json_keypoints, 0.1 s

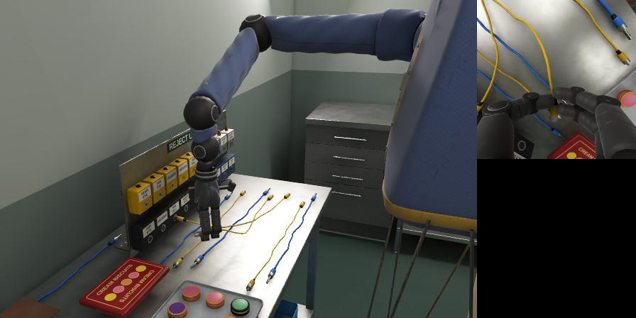R 638 45 85, 2 2 -100, -63 77 0, 1, tips 0 -15 158, 15 5 160, -15 13 160. Base. Camera 150 938 689, 37 -86 -35, -92 -39 -2
{"arm": {"points": [635.5, 42.9, 205.1, 644.5, 36.7, 85.1, 631.1, 53.2, 85.1], "thumb": [0.0, -15.1, 158.3], "index": [15.2, 4.6, 159.6], "middle": [-15.2, 12.7, 160.4]}, "base": [0.0, 0.0, 0.000]}

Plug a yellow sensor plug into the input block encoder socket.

{"arm": {"points": [660.1, 32.4, 210.9, 666.8, 24.3, 90.9, 658.7, 42.7, 90.9], "thumb": [0.0, -8.1, 154.4], "index": [15.2, -0.8, 156.7], "middle": [-15.2, 5.9, 156.9]}, "base": [0.1, -0.1, -0.001]}
